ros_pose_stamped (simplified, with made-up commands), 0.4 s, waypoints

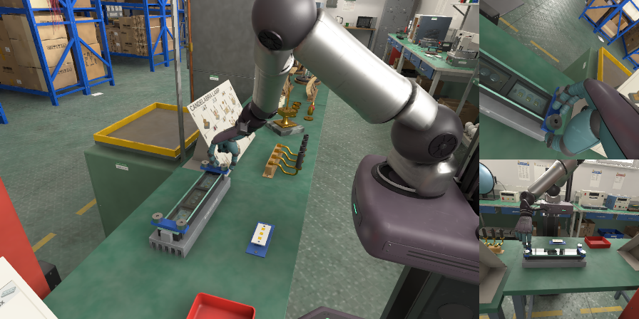R 523 -147 916, -1 1 -100, 100 -6 -1, 37, tips 15 21 125, 24 73 125, 7 73 125, -10 40 66, -21 39 59. Base. Camera 258 587 1376, 24 -84 -49, -95 -30 4
pose: {position: {x: 0.5227, y: -0.1465, z: 0.9163}, orientation: {x: -0.727, y: -0.687, z: 0.000, w: 0.006}}
gripper: {position: 0.0372}
thumb: {thumb_x: 0.0153, thumb_y: 0.0206, thumb_z: 0.1247}
index: {index_x: 0.0240, index_y: 0.0727, index_z: 0.1251}
middle: {middle_x: 0.0066, middle_y: 0.0729, middle_z: 0.1255}
ring: {ring_x: -0.0099, ring_y: 0.0399, ring_z: 0.0657}
little: {little_x: -0.0215, little_y: 0.0389, little_z: 0.0594}
base: {forward: 0.0000, left: 0.0000, turn_left: 0.000}

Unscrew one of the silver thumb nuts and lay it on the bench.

pose: {position: {x: 0.5222, y: -0.1458, z: 0.9165}, orientation: {x: -0.847, y: -0.531, z: 0.000, w: 0.000}}
gripper: {position: 0.0377}
thumb: {thumb_x: 0.0153, thumb_y: 0.0205, thumb_z: 0.1243}
index: {index_x: 0.0240, index_y: 0.0726, index_z: 0.1251}
middle: {middle_x: 0.0065, middle_y: 0.0729, middle_z: 0.1251}
ring: {ring_x: -0.0100, ring_y: 0.0400, ring_z: 0.0650}
little: {little_x: -0.0212, little_y: 0.0388, little_z: 0.0596}
base: {forward: -0.0001, left: -0.0002, turn_left: 0.000}
